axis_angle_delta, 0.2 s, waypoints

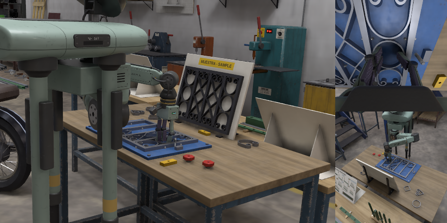R 567 23 871, -1 2 -100, -25 -97 -2, 46. Base. Camera -737 -1017 1359, 76 61 -22, 63 -78 4

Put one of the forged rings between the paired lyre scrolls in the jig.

position: 0.0 0.0 0.1; rotation: -0.59 0.80 0.13 0.2; gripper: 2.3
base: 0.0 0.0 0.0
